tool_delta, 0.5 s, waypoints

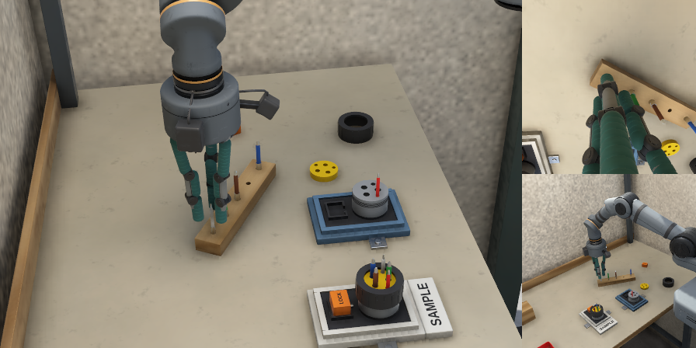R -99 750 961, 0 100 0, -76 0 64, 22. Camera 1677, -2 59 81, 100 4 0

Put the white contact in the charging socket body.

R500500505500500500478
